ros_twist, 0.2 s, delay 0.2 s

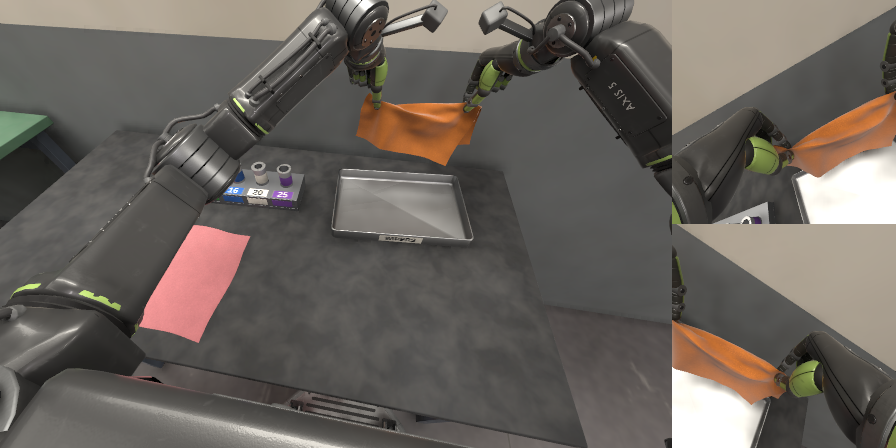R 671 -171 256, 9 18 -98, 99 8 11, 0, tips 16 39 124, 17 54 125, 6 45 64, -10 42 57, -22 42 52. L 655 15 256, 12 -16 -98, -99 -8 -11, 0, tips 15 -38 124, 17 -53 125, 6 -45 64, -10 -43 57, -22 -41 52. Base. Head 10 52. Camera 100 8 540, 60 10 -79, 17 -99 0

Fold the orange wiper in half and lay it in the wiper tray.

right_twist: {linear: {x: -0.001, y: 0.004, z: 0.001}, angular: {x: 0.00, y: 0.00, z: 0.00}}
right_gripper: {position: 0.000}
right_thumb: {thumb_x: 0.000, thumb_y: 0.000, thumb_z: 0.000}
right_index: {index_x: 0.000, index_y: 0.000, index_z: 0.000}
right_middle: {middle_x: 0.000, middle_y: 0.000, middle_z: 0.000}
right_ring: {ring_x: 0.000, ring_y: 0.000, ring_z: 0.000}
right_little: {little_x: 0.000, little_y: 0.000, little_z: 0.000}
left_twist: {linear: {x: -0.001, y: 0.004, z: 0.001}, angular: {x: 0.00, y: 0.00, z: 0.00}}
left_gripper: {position: 0.000}
left_thumb: {thumb_x: 0.000, thumb_y: 0.000, thumb_z: 0.000}
left_index: {index_x: 0.000, index_y: 0.000, index_z: 0.000}
left_middle: {middle_x: 0.000, middle_y: 0.000, middle_z: 0.000}
left_ring: {ring_x: 0.000, ring_y: 0.000, ring_z: 0.000}
left_little: {little_x: 0.000, little_y: 0.000, little_z: 0.000}
cmd_vel: {linear: {x: 0.002, y: -0.012}, angular: {z: 0.00}}
head: {pan: 0.00, tilt: 0.00}
